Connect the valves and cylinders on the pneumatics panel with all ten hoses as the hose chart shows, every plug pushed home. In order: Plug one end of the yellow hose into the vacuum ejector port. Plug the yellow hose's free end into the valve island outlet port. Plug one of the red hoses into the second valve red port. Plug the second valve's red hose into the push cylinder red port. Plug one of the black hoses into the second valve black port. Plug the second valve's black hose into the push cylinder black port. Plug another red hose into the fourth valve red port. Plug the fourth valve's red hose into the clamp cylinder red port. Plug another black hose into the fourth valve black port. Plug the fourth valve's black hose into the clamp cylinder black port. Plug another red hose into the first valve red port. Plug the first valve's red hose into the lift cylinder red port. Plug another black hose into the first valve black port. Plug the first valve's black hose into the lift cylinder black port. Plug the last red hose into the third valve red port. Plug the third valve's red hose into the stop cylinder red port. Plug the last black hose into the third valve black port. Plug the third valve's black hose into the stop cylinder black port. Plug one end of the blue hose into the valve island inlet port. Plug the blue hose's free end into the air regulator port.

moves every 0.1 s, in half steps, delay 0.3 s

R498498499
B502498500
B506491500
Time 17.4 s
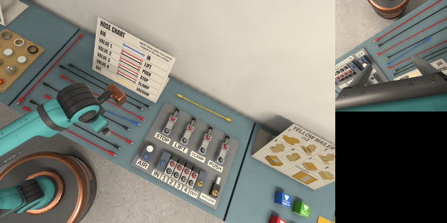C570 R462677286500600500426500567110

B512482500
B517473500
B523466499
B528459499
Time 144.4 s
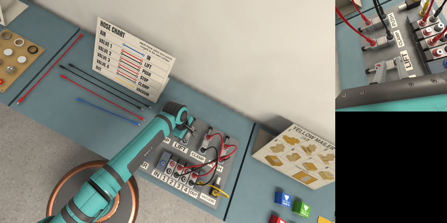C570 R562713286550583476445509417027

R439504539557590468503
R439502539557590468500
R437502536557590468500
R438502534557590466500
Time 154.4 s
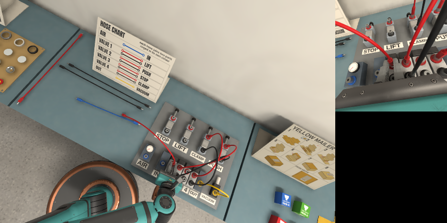C570 R546723251530563571592500461013

R497496495
R490482478
R480464458
R471442436
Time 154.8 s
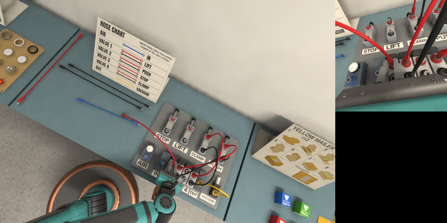C570 R546722251530564571592500461024

R465428427
R459418444499498497500
R454412474496492494500
R448404518484476480500
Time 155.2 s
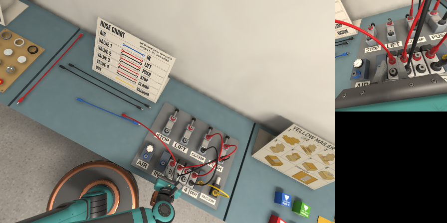C570 R543715242530563572592501461026

R446400549471458465500
R446406566462436449500
R452420568456422441500
R453440571455412439500
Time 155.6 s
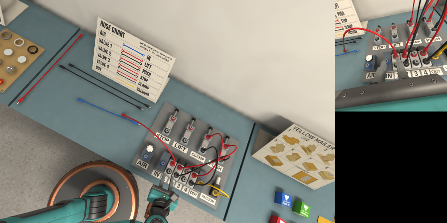C570 R534699240529565570595491470026

R451456572457406439503
R446478575460404443500
R443498576462402443500
R442520573465398446500
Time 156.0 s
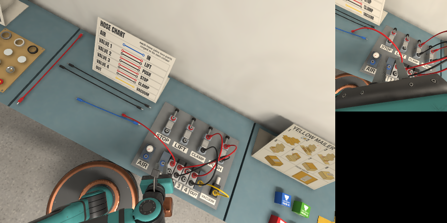C570 R526686251523574563590459516026

R443532572466396451500
R443542570469394454500
R442546567472392457500
R442550567475390460500
